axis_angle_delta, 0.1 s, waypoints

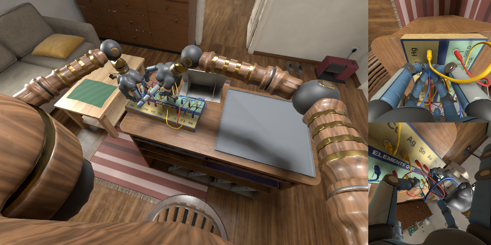R 614 350 168, 3 67 -74, 11 74 67, 72, tips 0 -46 178, 145 0 159, 0 46 177, -145 0 158. L 590 441 73, 0 -24 -97, 74 66 -17, 6, tips 0 12 178, 13 0 178, 1 -13 178, -13 1 178. Base. Camera 103 26 722, 53 17 -83, 31 -95 0

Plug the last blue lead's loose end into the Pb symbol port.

right position: 0.0 0.1 0.0; rotation: -0.50 0.83 0.23 0.1; gripper: 7.0; thumb: 0.0 0.1 0.0; index: 0.1 0.0 -0.1; middle: 0.0 -0.1 0.0; ring: 0.0 0.0 0.0
left position: 0.0 0.0 -0.1; rotation: -0.94 -0.17 0.30 0.4; gripper: 0.0; thumb: 0.0 -1.8 -1.1; index: -2.8 0.1 -1.9; middle: -0.1 2.8 -1.8; ring: 2.9 -0.1 -1.9
base: 0.0 0.0 0.1
